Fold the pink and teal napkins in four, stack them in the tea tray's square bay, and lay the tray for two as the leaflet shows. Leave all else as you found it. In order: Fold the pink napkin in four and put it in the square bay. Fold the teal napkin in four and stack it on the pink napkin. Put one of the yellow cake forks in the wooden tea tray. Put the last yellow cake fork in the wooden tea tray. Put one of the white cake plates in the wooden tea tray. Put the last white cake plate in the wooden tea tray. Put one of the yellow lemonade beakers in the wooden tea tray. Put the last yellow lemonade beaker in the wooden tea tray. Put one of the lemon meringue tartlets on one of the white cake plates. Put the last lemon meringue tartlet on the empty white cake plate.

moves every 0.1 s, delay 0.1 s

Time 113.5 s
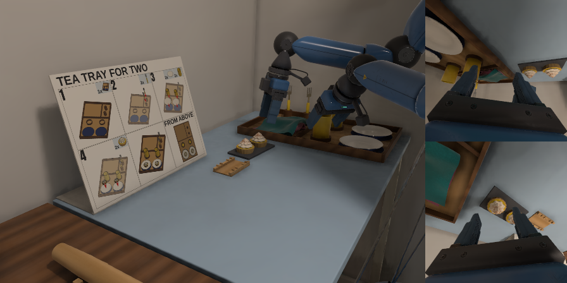C519 R541582532480598496516500401065e631526518 L580578511483577562403500474074e611532398

hold
hold
hold
hold
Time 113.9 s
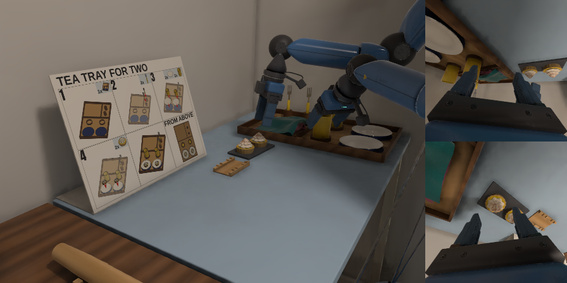C519 R540583532480598496516500401065e630525518 L580578511483577562403500474074e611532398

R496519500
R493538499
R494539499 L500500500
R496530499500499501500
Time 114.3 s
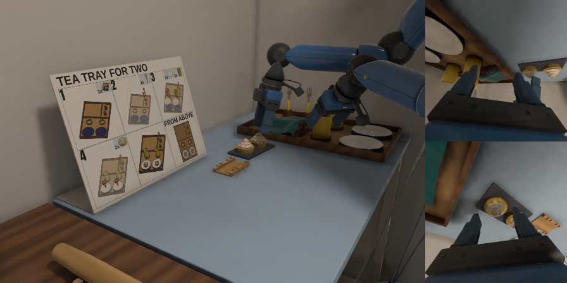C519 R538591531480598496516500401065e628524518 L580578511483577562403500474074e611532398

R498517500
R500505500
hold
R501500500500500500497
